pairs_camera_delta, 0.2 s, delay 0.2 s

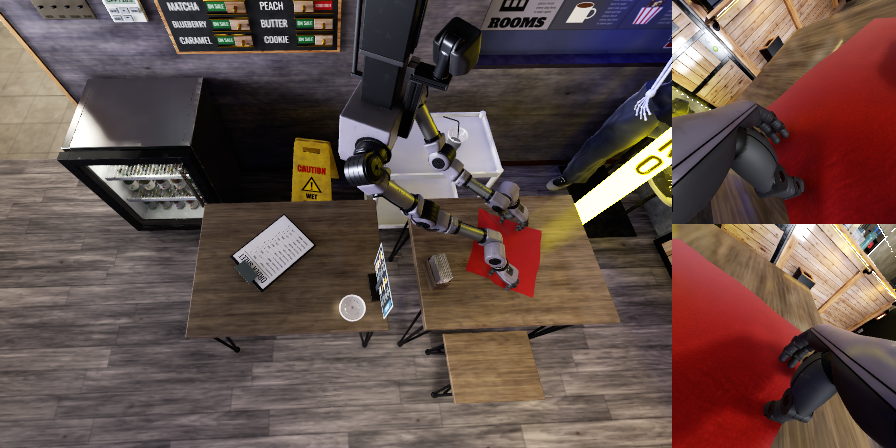R 709 228 1510, -2 45 89, 92 35 -16, 61, tips 15 9 125, 24 85 126, 5 85 125, -14 85 122, -35 82 111. L 809 2 1625, -2 45 90, -91 -37 17, 61, tips 15 -9 124, 24 -85 125, 5 -85 125, -14 -85 122, -36 -85 110. Base. Camera 2200, 2 -45 -90

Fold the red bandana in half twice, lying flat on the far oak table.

R: position x=+0 y=+3 z=+6 grip=+1 thumb thumb_x=+0 thumb_y=+0 thumb_z=+1 index index_x=+0 index_y=+0 index_z=+0 middle middle_x=+0 middle_y=+0 middle_z=+0 ring ring_x=+0 ring_y=+0 ring_z=+0 little little_x=-1 little_y=+4 little_z=-2 | L: position x=+0 y=+3 z=+6 grip=+1 thumb thumb_x=+0 thumb_y=+0 thumb_z=+0 index index_x=+0 index_y=+0 index_z=+0 middle middle_x=+0 middle_y=-1 middle_z=+0 ring ring_x=+0 ring_y=+0 ring_z=+0 little little_x=+0 little_y=+0 little_z=+0 | base forward=+0 left=+0 turn_left=+0.0
